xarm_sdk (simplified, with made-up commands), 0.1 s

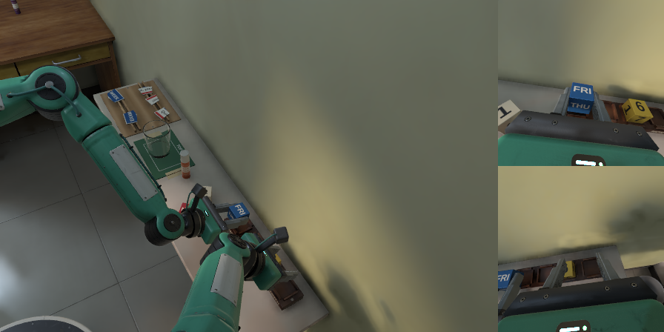R 672 -392 117, 70 -13 -70, -18 -98 1, 60. L 701 -209 75, 91 -16 -38, -18 -98 -1, 39. Camera 297 -626 894, 48 47 -74, 75 -66 7
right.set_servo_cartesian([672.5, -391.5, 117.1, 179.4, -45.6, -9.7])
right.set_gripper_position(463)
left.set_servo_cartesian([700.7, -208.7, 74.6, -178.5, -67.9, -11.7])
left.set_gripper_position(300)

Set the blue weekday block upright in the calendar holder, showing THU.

right.set_servo_cartesian([672.0, -391.6, 117.6, 179.5, -45.6, -9.8])
left.set_servo_cartesian([707.6, -211.3, 65.9, -179.4, -74.2, -10.9])
left.set_gripper_position(226)
